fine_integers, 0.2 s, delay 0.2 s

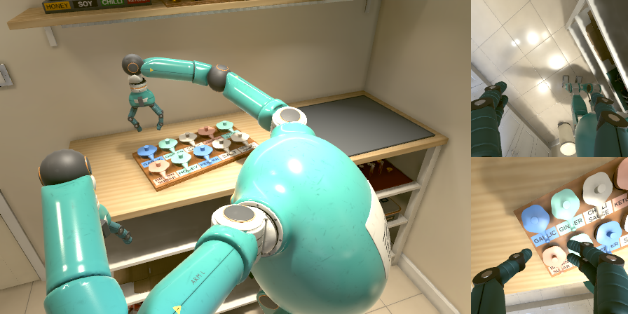R 610 -227 1026, -3 -1 -100, -86 -51 4, 54, tips 0 -36 145, 12 35 146, -12 35 147. L 323 359 1057, 1 0 -100, 0 -100 0, 126, tips 0 75 145, 12 -74 147, -12 -74 147. Base. Camera -83 639 1578, 31 -77 -56, -94 -35 -4
60950,-22721,102623,27069,-15378,-369,5415,0,-3614,14530,1152,3491,14641,-1152,3530,14665,32323,35876,105671,-31380,-16,-132,12610,0,7513,14545,1152,-7406,14654,-1151,-7407,14654,0,0,0

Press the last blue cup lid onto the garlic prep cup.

60289,-22451,103023,27040,-15374,-481,5441,0,-3611,14514,1151,3502,14634,-1151,3541,14658,32318,35889,105565,-31381,-27,-89,12610,0,7513,14545,1151,-7406,14654,-1152,-7407,14654,-6,-5,-1
